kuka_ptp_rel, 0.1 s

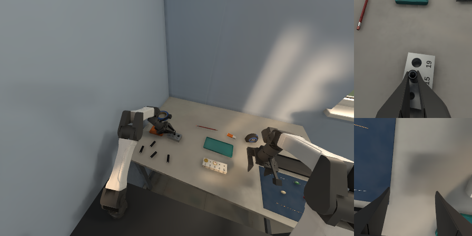R joints 0 26 94 58 90 0, 400 -302 81, 3 -1 -100, 1 100 -1, 75. L joints -6 59 62 61 47 88, 555 206 56, 6 -69 -73, -100 -9 1, 14. Camera 33 24 712, 70 21 -69, 29 -96 0

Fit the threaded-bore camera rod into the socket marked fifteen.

L: PTP_REL {A1 -0.04, A2 0.22, A3 0.13, A4 -0.30, A5 -0.20, A6 -0.04}
L: GRIP(3.6)
